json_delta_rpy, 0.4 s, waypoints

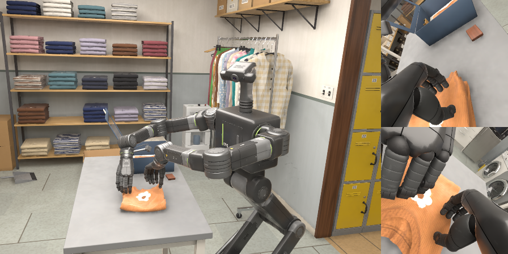R 513 -200 42, 1 0 -100, 41 91 0, 35, tips 15 22 124, 21 72 125, 4 72 125, -13 73 121, -28 74 109. L 395 -137 71, 0 0 -100, 3 100 0, 36, tips 15 -21 124, 21 -72 125, 4 -72 125, -12 -72 122, -28 -75 109. Base. Camera 982 1107 713, -50 -83 -26, -86 51 4

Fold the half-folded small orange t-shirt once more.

{"right": {"position": {"x": 0.7, "y": 0.2, "z": -11.6}, "rotation": {"roll": 0.4, "pitch": 0.2, "yaw": -0.6}, "thumb": {"thumb_x": 0.1, "thumb_y": -0.2, "thumb_z": 0.0}, "index": {"index_x": 0.0, "index_y": 0.1, "index_z": 0.0}, "middle": {"middle_x": 0.0, "middle_y": 0.1, "middle_z": 0.0}, "ring": {"ring_x": 0.0, "ring_y": 0.1, "ring_z": 0.0}, "little": {"little_x": 0.1, "little_y": 0.2, "little_z": 0.0}}, "left": {"position": {"x": -4.7, "y": -12.0, "z": -32.1}, "rotation": {"roll": -0.1, "pitch": 0.0, "yaw": 0.0}, "grip": 0.38, "thumb": {"thumb_x": 0.0, "thumb_y": -0.1, "thumb_z": 0.0}, "index": {"index_x": 0.2, "index_y": -0.8, "index_z": 0.3}, "middle": {"middle_x": 0.0, "middle_y": 0.1, "middle_z": 0.0}, "ring": {"ring_x": 0.1, "ring_y": 0.2, "ring_z": -0.1}, "little": {"little_x": -0.3, "little_y": 0.2, "little_z": 0.0}}, "base": {"forward": -0.2, "left": 0.2, "turn_left": 0.0}}
